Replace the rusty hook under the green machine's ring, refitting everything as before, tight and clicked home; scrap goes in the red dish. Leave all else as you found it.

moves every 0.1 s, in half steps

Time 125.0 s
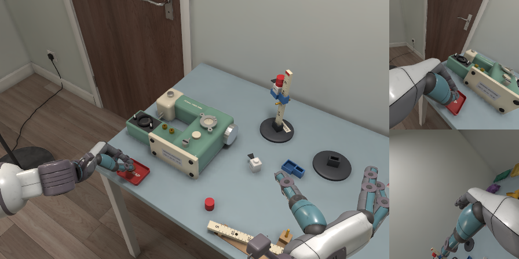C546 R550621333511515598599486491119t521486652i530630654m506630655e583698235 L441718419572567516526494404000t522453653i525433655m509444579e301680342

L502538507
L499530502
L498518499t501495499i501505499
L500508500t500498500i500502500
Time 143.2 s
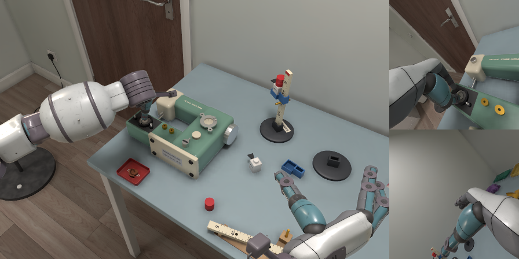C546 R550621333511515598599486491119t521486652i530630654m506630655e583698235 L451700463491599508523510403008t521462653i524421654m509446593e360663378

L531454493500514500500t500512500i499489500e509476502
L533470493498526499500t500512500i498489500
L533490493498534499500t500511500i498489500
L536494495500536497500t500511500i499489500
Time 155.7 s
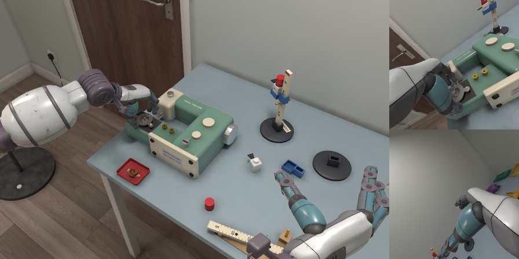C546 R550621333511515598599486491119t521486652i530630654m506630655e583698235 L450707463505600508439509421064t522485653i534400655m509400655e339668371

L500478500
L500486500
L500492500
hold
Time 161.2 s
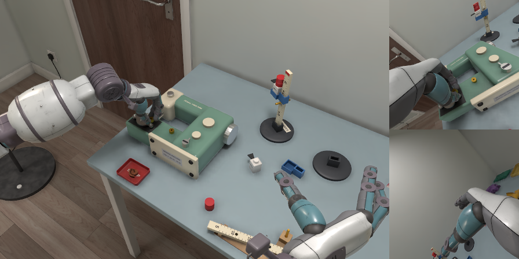C546 R550621333511515598599486491119t521486652i530630654m506630655e583698235 L457702456502600502439503421008t522455653i533428654m509427655e344665373

hold
hold
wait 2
L500504497500498503500
L498510496
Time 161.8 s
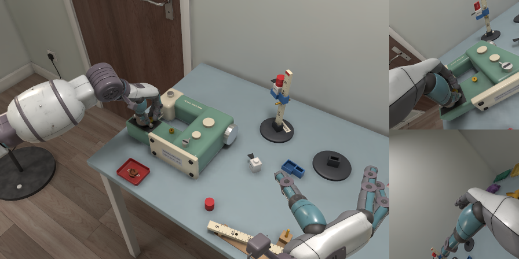C546 R550621333511515598599486491119t521486652i530630654m506630655e583698235 L457702456501600502439503421008t522455653i533428654m509427655e344665373

L498510496500500503500
L497510498
L498508499
L500508500
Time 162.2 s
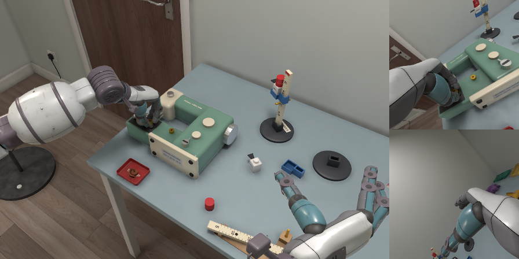C546 R550621333511515598599486491119t521486652i530630654m506630655e583698235 L456704455500600503439502421008t522455653i533428654m509427655e343666373

L500508500
L500510500500502500500
L499506502500514500500
L499502502500530500500
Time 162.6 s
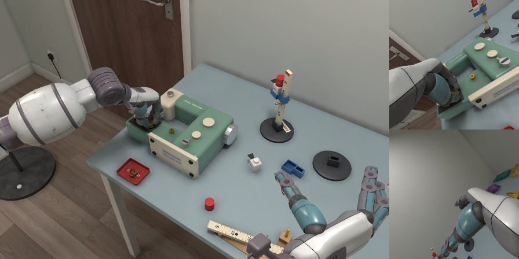C546 R550621333511515598599486491119t521486652i530630654m506630655e583698235 L456705455500600503436502423008t522455653i533428654m509427654e343666373

L499502502500538500500t500491497m499506498
L498502503498536499500t500489497i499505499e500500500
L499502502498522499500t500488497m499507498
Lm500506498
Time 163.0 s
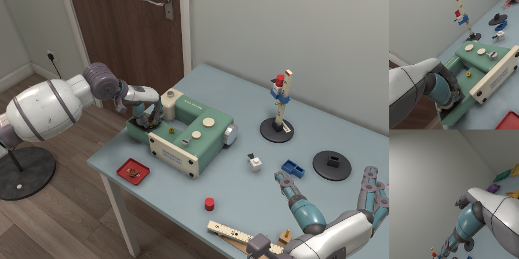C546 R550621333511515598599486491119t521486652i530630654m506630655e583698235 L456705455501600502421502439007t522455653i533428654m509428654e343667373

L499502502500502500500t500488496
hold
hold
Lt500491497i500504499m500504498
Lt500497499i500501499m500502499
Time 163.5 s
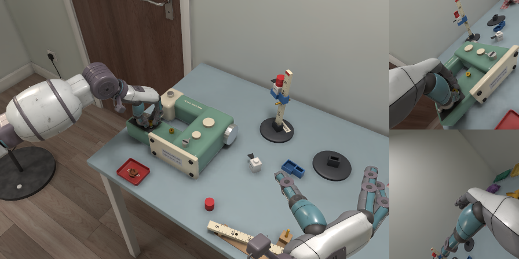C546 R550621333511515598599486491119t521486652i530630654m506630655e583698235 L456705455501600502420502440007t522455653i534428655m509428655e343667373

Lt500501500i500499500m500499500
hold
Lt500501500i499499500m500499500
Li500499500m500499500
Lt500503500i500497500m500497500
Lt499507500i500493500m500493500
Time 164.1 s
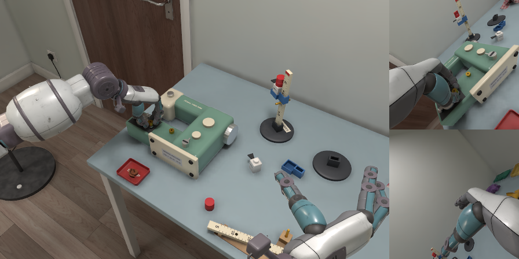C546 R550621333511515598599486491119t521486652i530630654m506630655e583698235 L456705455501600502420502440012t522458653i534425655m509425655e343667373

Li500493500m500495500
Lt499503500i500497500m500498500
L506500499500498500500i500501500
L523498493498492499500
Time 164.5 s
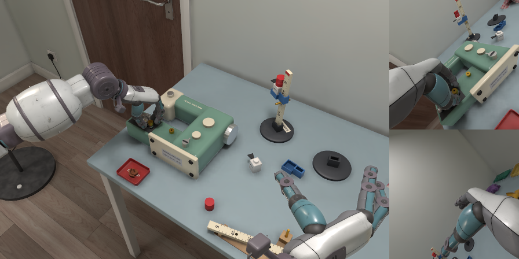C546 R550621333511515598599486491119t521486652i530630654m506630655e583698235 L456705455501600502420502440023t521463653i534420655m509421655e344667373

L536496493500484497500
L508496519
L464498546500494500500
L444500530
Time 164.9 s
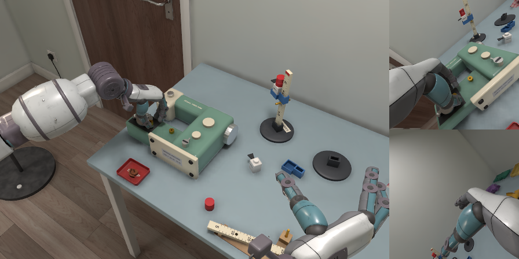C546 R551621333511515598599486491119t521486652i530630654m506630655e583698235 L459705456502600502425502434025t526467654i534421655m509421655e346667374

L452502493t495494499e459494484
L496500454t499498499e465490486
L538496441
L557500466i499509498
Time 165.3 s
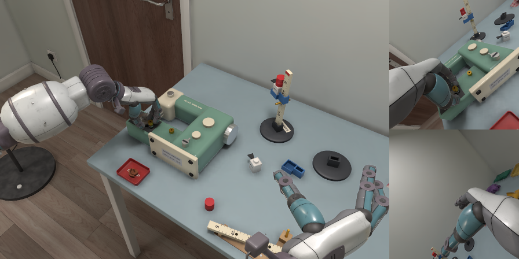C546 R550621333511515598599486491119t521486652i530630654m506630655e583698235 L455705453502600502426503433024t521463653i534418655m509418655e340666372

L547502508
L502502547i500501500
L462502559i500499500
L442504536t496493499
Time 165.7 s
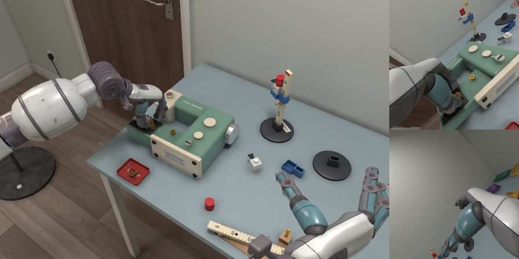C546 R551621333511515598599486491119t521486652i530630654m506630655e583698235 L457704458501600502425502434026t523468654i533422654m509421655e346667374

L456506491t498494499
L497500452t500498500e465492486
L533502437t501500500m499509497
L553504465m499514496
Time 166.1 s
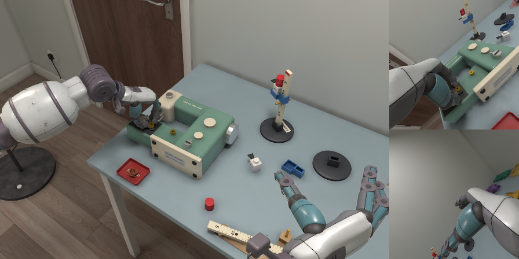C546 R550621333511515598599486491119t521486652i530630654m506630655e583698235 L456705452502600502425503434023t521462653i533419655m509419655e341666372

L543504510t500501500i500503500m500503499
L502504550i500501500
L462502559m500499500
L441502533t496493499
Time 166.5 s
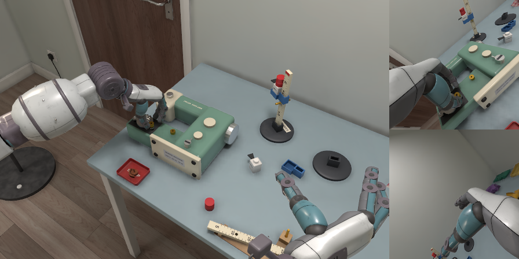C546 R551621333511515598599486491119t521486652i530630654m506630655e583698235 L457705458501600502425502434026t523468654i533421654m509422654e346667374

L455502490t498493499
L494500455t500498500m500501500e467492487
L531498443m499504499
L554500466t500501500m500501500
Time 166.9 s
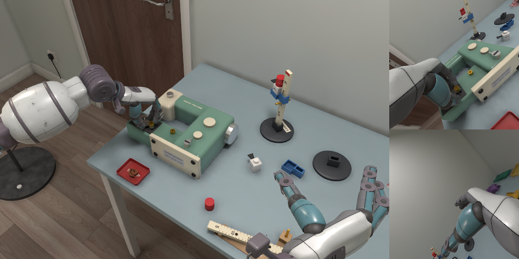C546 R550621333511515598599486491119t521486652i530630654m506630655e583698235 L455705453502600502425503434023t521462653i534418655m509420654e341666372

L544500509i500505499
L503502545i500501500
L462500559
L441500533
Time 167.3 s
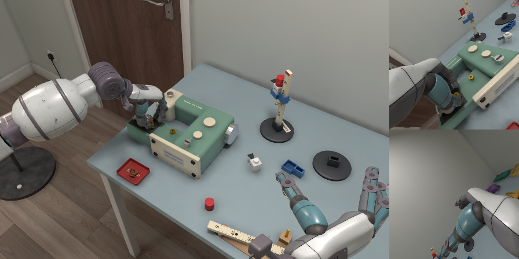C546 R551621333511515598599486491119t521486652i530630654m506630655e583698235 L457705458501600502425502434026t523468654i534422654m509421654e346667374

L455502490t497494499e458494483
L496502454t500498500e464490485
L531500443
L554502466
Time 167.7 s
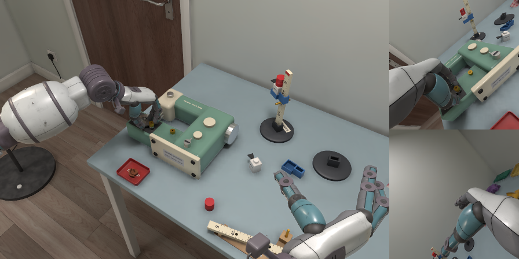C546 R550621333511515598599486491119t521486652i530630654m506630655e583698235 L455705453502600502425503434023t521463653i534418655m509420655e341666372

L544502509i500505499
L504502544i500501500
L463502557
L441500533i500499500
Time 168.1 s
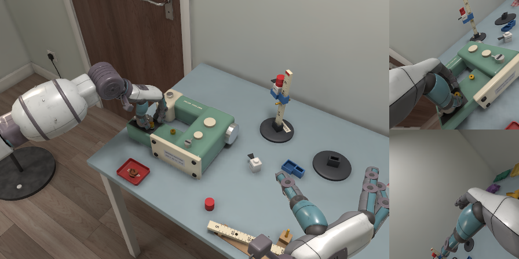C546 R551621333511515598599486491119t521486652i530630654m506630655e583698235 L457705458501600502425502434026t523468654i534422655m509421654e346667374

L455502490t498494499
L493502454t499499499e465492486
L531502443m499506498
L553500468i500504499
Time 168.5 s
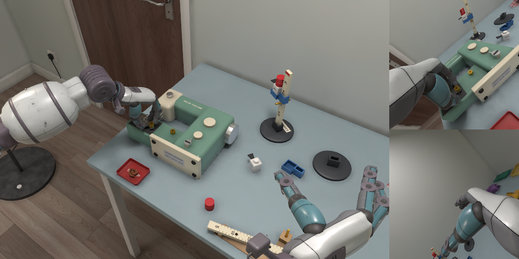C546 R550621333511515598599486491119t521486652i530630654m506630655e583698235 L455705452502600502425503434023t521463653i534417655m509421654e341666372

L543502510i500505499m500501500
L504502546i500501500
L463502557m500499500
L443500531m500499500
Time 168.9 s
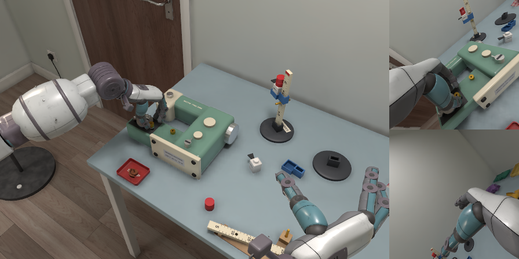C546 R551621333511515598599486491119t521486652i530630654m506630655e583698235 L457705458501600502425502434026t523468654i534421655m509421654e346667374

L455502490t498493499
L494500455t500498500e467494487
L531502443m499506498e492496497
L553502468e521496509
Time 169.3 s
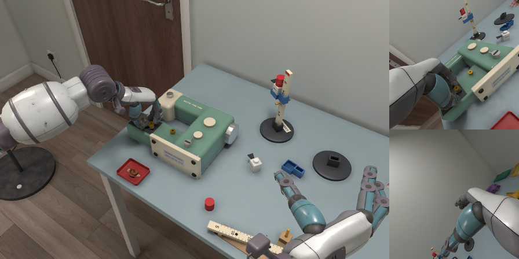C546 R550621333511515598599486491119t521486652i530630654m506630655e583698235 L455705452502600502425503434023t521462653i534418655m509420654e341667372

L543500510i499505499m500501500
L503500545i500501500
L463500557
L443502531
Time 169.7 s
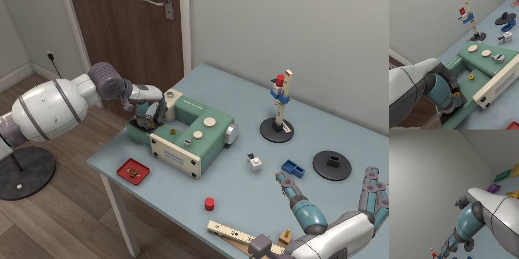C546 R551621333511515598599486491119t521486652i530630654m506630655e583698235 L457705458501600502425502434026t523468654i534421655m509421654e346667374

L455502490t498494499
L496502454t500499500
L531502443e491496495
L554502466e521494509
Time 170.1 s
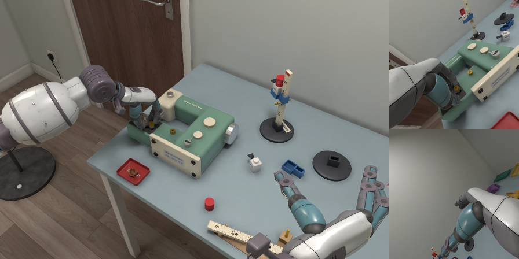C546 R550621333511515598599486491119t521486652i530630654m506630655e583698235 L455706452502600502425503434023t521463653i534418656m509420655e341667372

L543500510i499504499
L504502544
L463500557
L443500531
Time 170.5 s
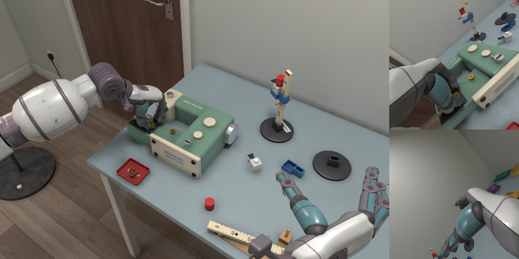C546 R551621333511515598599486491119t521486652i530630654m506630655e583698235 L458705458501600502425502434026t524468654i533421655m509421655e346667374

L455502490t496493499
L496502454t499498500
L531502443e492498497
L554502466i501505499e523496510
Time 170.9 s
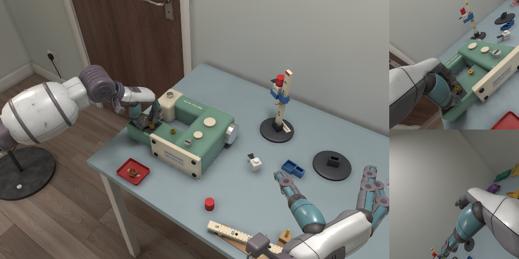C546 R550621333511515598599486491119t521486652i530630654m506630655e583698235 L455705453502600502425503434023t521462653i533417656m509421655e341667372

L544502509i500506499e538494517
L507500543i500501500
L467500558
L463500532i500499500
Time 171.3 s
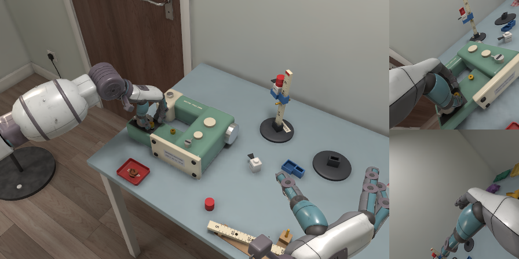C546 R551621333511515598599486491119t521486652i530630654m506630655e583698235 L458705458501600502425502434027t524469655i533422655m509421655e346667374

L486502495t497492498
L504500475t500498499
L506498479
L503500490t500501500
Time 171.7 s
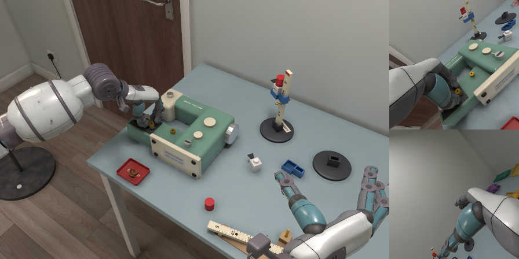C546 R550621333511515598599486491119t521486652i530630654m506630655e583698235 L456706456502600502425502434020t521462653i534421655m509421655e344667373

hold
hold
L500500500
hold
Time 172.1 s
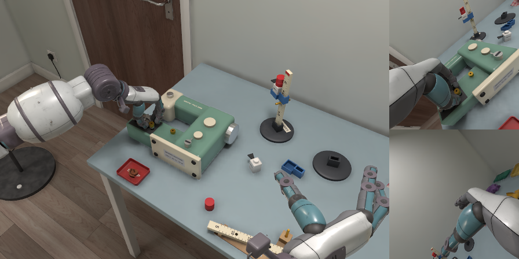C546 R550621333511515598599486491119t521486652i530630654m506630655e583698235 L456706456501600502425502434021t521463653i534421655m509421655e343667373

hold
hold
L505500494
L507500488t500499500i500502500m500502500
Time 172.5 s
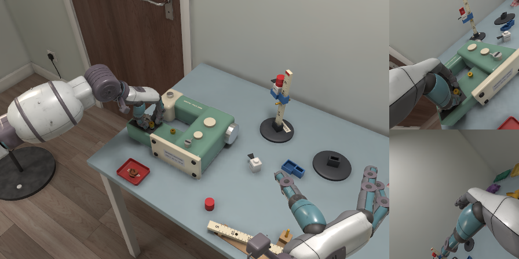C546 R550621333511515598599486491119t521486652i530630654m506630655e583698235 L457706455502600502425502434021t521463653i534421655m509421655e343667373

L506500489t500496500i500505500m500505500
Li500505500m500505500
Lt500496500i500506500m500505500
Lt500496500i500506500m500505500
